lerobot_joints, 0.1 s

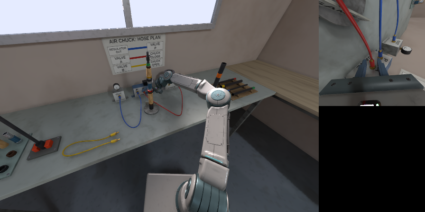R joints 25 67 74 73 -15 48 8, 683 282 55, 5 81 -58, -25 57 78, 30. Torso joints 283. Base. Camera 6 152 540, 73 2 -68, 3 -100 0
{"j1.pos": 24.6, "j2.pos": 66.6, "j3.pos": 73.6, "j4.pos": 73.3, "j5.pos": -14.5, "j6.pos": 48.4, "j7.pos": 8.0, "grip.pos": 28, "t1.pos": 283.3, "forward.pos": 0.0, "left.pos": 0.0, "turn_left.pos": 0.0}

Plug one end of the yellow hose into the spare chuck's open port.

{"j1.pos": 27.2, "j2.pos": 65.3, "j3.pos": 74.6, "j4.pos": 74.1, "j5.pos": -13.6, "j6.pos": 50.2, "j7.pos": 7.5, "grip.pos": 28, "t1.pos": 283.4, "forward.pos": 0.0, "left.pos": 0.0, "turn_left.pos": 0.0}
